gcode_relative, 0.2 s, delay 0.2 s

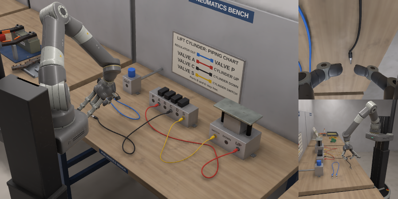R 529 164 95, 0 31 -95, -98 20 7, 23, tips 0 -24 157, 30 122 160, 0 22 160, -30 123 158. Base. Camera -958 -1121 1401, 70 46 -54, 55 -84 0

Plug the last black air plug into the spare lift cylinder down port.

G91 G1 X-1.7 Y3.8 Z-0.3 A0.0 B-0.2 C0.8 S22.2
